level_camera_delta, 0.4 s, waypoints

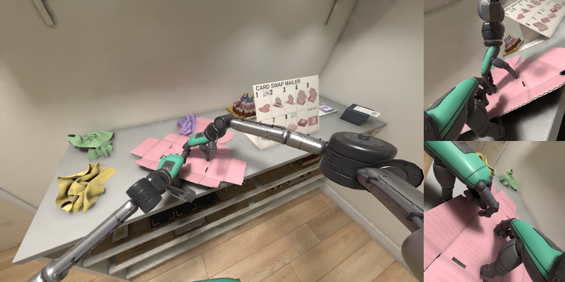R -57 466 427, -1 100 2, -97 -1 25, 80, tips 16 -1 124, 21 95 125, 4 93 125, -12 94 122, -27 95 107. L -107 451 340, 7 90 42, -17 43 -89, 29, tips 16 -17 107, 16 -78 107, 6 -44 74, -10 -40 66, -21 -39 60. Base. Head -6 33. Camera 489, 1 66 75, 100 -1 0

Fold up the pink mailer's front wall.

R502510498499498500502t504496499i501494501m500500500r500500500l500500500 L450490510500499500498t498499498i500500500m500500500l500500500 B500500500 E501500
